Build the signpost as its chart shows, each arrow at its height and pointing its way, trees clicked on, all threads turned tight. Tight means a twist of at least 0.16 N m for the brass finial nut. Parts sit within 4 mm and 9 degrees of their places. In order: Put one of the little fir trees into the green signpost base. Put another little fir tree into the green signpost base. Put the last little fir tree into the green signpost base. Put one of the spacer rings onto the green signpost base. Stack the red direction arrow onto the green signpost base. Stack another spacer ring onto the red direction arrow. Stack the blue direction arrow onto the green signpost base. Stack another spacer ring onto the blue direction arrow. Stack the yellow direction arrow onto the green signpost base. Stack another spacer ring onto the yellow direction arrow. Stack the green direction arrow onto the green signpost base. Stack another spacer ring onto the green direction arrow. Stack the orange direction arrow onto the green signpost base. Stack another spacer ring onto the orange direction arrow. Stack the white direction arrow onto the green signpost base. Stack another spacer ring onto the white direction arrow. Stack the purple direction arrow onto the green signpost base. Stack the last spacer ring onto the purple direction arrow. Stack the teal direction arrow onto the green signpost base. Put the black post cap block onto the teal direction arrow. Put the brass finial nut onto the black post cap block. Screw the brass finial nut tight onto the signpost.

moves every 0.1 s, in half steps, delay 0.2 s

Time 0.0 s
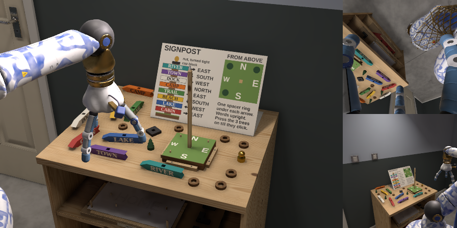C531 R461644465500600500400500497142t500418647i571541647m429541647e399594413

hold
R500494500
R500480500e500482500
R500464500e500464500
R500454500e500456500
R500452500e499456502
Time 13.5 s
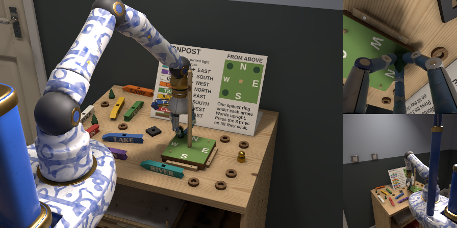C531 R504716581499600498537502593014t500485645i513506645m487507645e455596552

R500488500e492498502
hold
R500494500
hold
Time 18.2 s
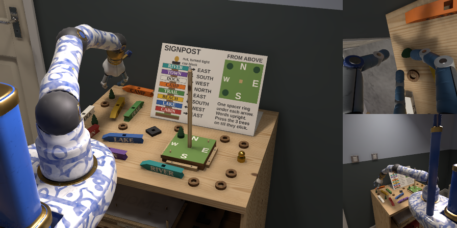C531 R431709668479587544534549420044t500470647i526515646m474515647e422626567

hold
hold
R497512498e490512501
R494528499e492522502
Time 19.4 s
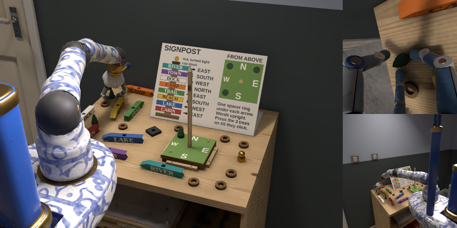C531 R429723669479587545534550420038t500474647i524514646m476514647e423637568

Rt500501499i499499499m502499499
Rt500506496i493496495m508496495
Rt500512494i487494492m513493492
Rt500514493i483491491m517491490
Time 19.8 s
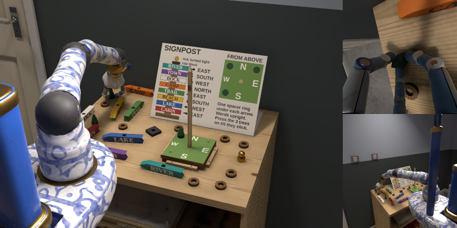C531 R429723669479587545534550420022t500481648i517509648m483509648e423637568

Rt500513494i485493493
Rm515492492
Rm514493493
hold
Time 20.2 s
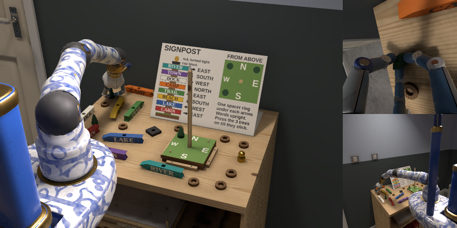C531 R429723669479587545534550420017t500484646i515507645m485508645e423637568

hold
R500488500
R502472497
R510458487500498500500
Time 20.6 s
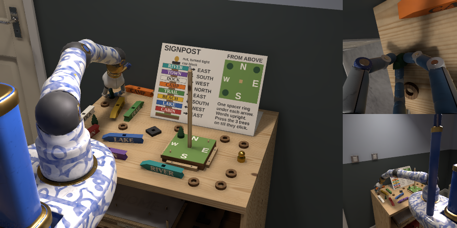C531 R429723669479587545534550420017t500484646i515508645m485507645e423637568

R520452472499494497500
R536454452497478489500
R551462434496462479500
R567470421492448473500e505442487
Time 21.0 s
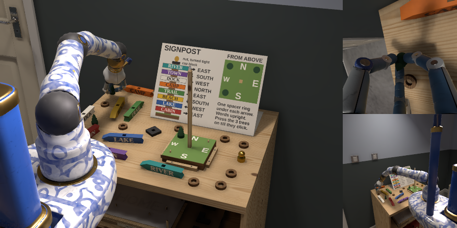C531 R432715666478587545536550421015t500486645i514508645m485508645e421627568

R574478413491440472500
R578482411491436472500
R581482410490434474500
R581484413489434475500
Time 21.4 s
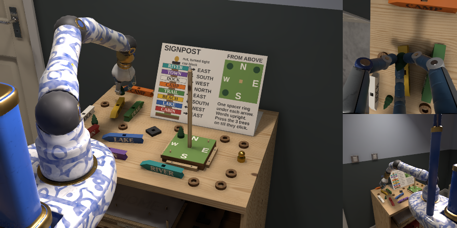C531 R445709650480592535570538440015t500486645i514508645m485508645e423613564

R584488416488434480500
R591488420487432481500e540488495
R593486424486430483500
R592488426485432487500
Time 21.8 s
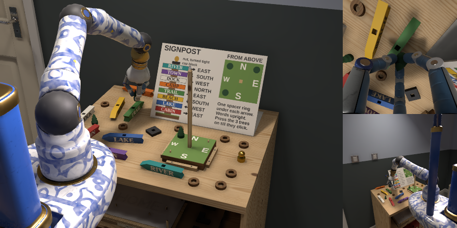C531 R463705630484596521596520480015t500486645i514508645m485508645e430604561

R597488426485432489500
R597488426486430492500
R593488424485430494500
R593490421485432498500e548508493
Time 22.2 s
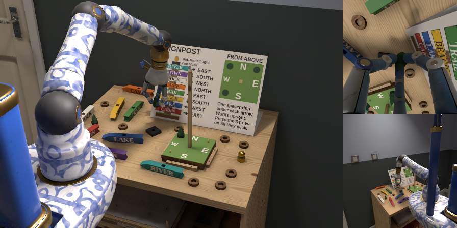C531 R483703614487599505595511530015t500486645i514508645m485508645e440603559

R591492420484430500500e549510491
R588494421483432502500i486495493e553510488
R586496420484434505500e553512487
R586500420483434506500e553516487
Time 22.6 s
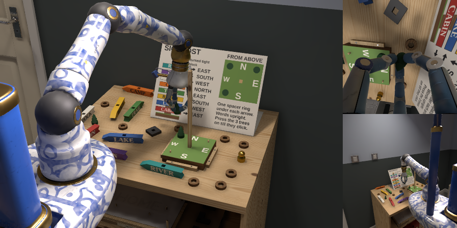C531 R503701596491599490567514573015t500486645i514508645m485508645e451603557

R579506425483440509500e551520487
R564514440486454508500e543522490
R549522454490470506500e534524492
R528526475496484503500e520520497
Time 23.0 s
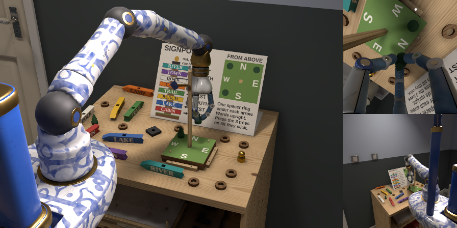C531 R521701579494597475525526593015t500486645i514508645m485508645e463606554

R514526487
R505514496
hold
hold
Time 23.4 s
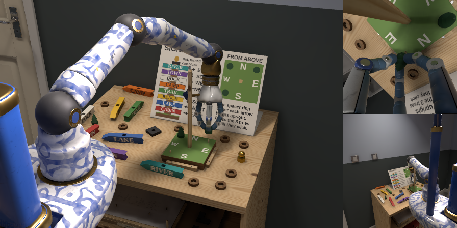C531 R529706572495595470509530595015t500486645i514508645m485508645e469611553

hold
R500506500501500498500
R498514499504500497500
R498520499505500498500m515493492
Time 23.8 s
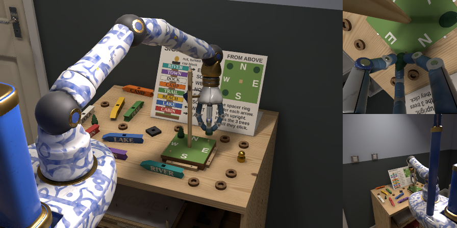C531 R529707572496595470510530595015t500486645i514508645m485508645e469611553

R500520500
R500522500
R500522500
R500518500
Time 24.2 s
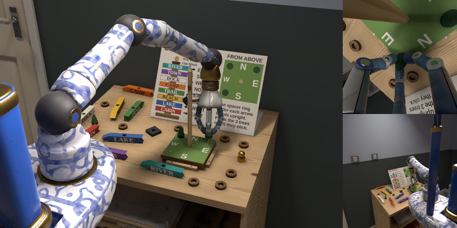C531 R529711572497596473510527596015t500486645i514508645m485508645e469611553

R500516500
R500516500
R500516500
R500518500
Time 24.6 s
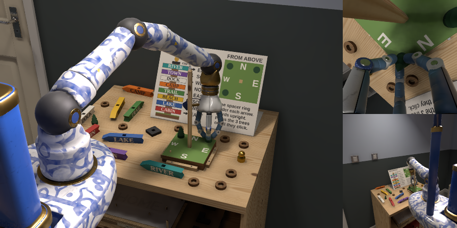C531 R529715572497596473510527596015t500486645i514508645m485508645e470614553

R500524500m515495493
Ri487494493m514494493
hold
R500520496499500502500
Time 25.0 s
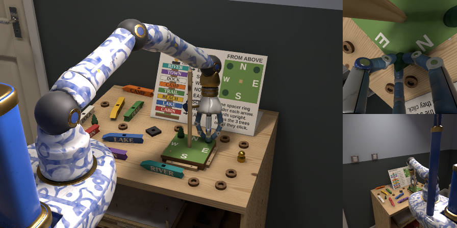C531 R529716572497596473510527596015t500484646i514506644m485505644e470615554

R500518496
R500516496
R500508496
R500498496
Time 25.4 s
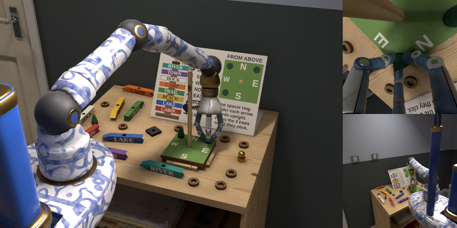C531 R529717572497597474510526596015t500483646i514505643m485505644e470615554

R500494496
R499490497
hold
R500494500i487493493m515493493
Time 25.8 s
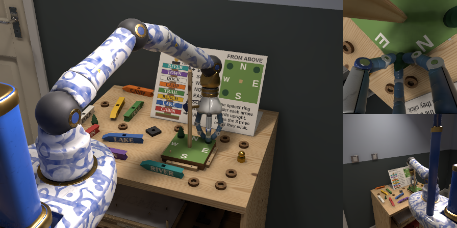C531 R529716572497596474510526596015t500484646i514506644m485506644e470614553

hold
hold
R500500500
R500504500t500508496i490494494m511494494
R500506500t500503499i496498498m504498498
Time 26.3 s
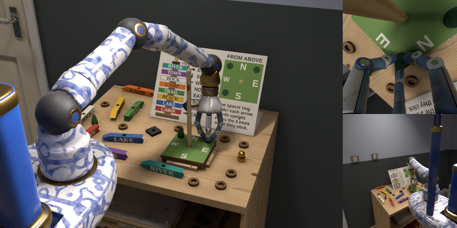C531 R529715572497596473510527596015t500485646i514507645m486507645e470613553

Rt500499500i501500500m499500500
Ri501501500m499501500
Rt500499499i502502500m498502500
Rt500498499i502502500m498502500
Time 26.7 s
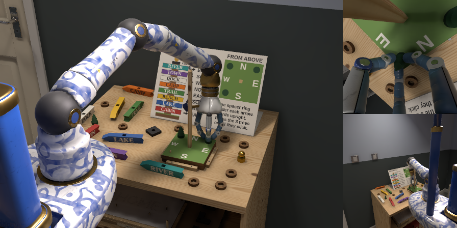C531 R529716572497596473510527596017t500483647i515507645m485507645e470614553

R500500500t500493500i506504501m495504501
Rt500489500i510507501m490507501
Ri508505502
Rt500495500i504503501m496504501
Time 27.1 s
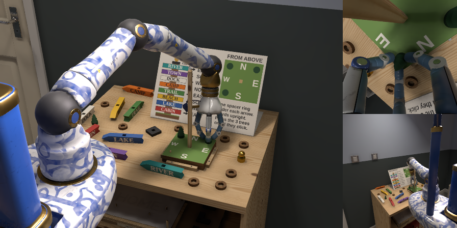C531 R529716572496596473510527596024t500480646i517509645m482509645e470614553

hold
hold
R500484504
R496466511
